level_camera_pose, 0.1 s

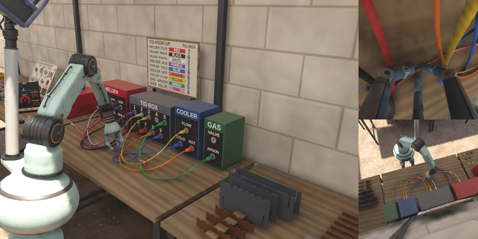R -339 764 1703, 26 94 -22, -2 -22 -98, 20, tips 0 -17 146, 16 9 146, -16 9 146. Base. Camera 782, 0 33 94, 100 -1 0
R415691676526594478498478402020t500500500i500500500m500500500 B500500500

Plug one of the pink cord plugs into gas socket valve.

R411692671528593477501476403026t500491504
